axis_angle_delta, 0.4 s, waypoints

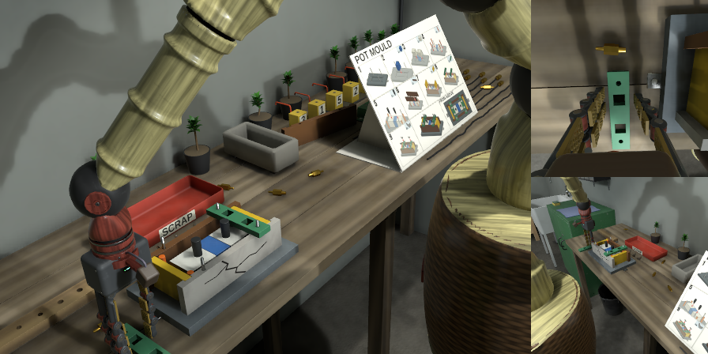R 626 322 22, 0 0 -100, -36 -93 0, 46. Camera 144 901 693, 32 -81 -49, -94 -33 -7

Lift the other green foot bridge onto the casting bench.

position: -0.2 -0.8 10.4
